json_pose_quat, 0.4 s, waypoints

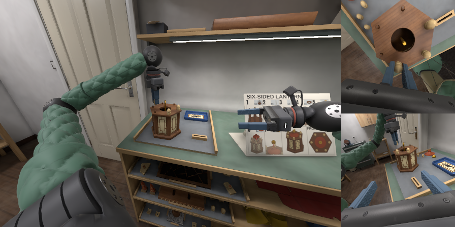R 583 149 217, -30 92 -26, 95 31 0, 110. L 470 526 221, 1 0 -100, -24 -97 0, 19. Base. Camera 124 70 420, 64 64 -43, 71 -71 0
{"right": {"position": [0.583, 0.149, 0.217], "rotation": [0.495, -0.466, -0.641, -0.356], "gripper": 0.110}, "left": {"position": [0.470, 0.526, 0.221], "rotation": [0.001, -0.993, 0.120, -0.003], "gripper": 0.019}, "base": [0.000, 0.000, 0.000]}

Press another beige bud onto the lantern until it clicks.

{"right": {"position": [0.583, 0.149, 0.216], "rotation": [0.494, -0.466, -0.642, -0.356]}, "left": {"position": [0.465, 0.513, 0.213], "rotation": [-0.003, -0.993, 0.119, 0.001], "gripper": 0.000}}
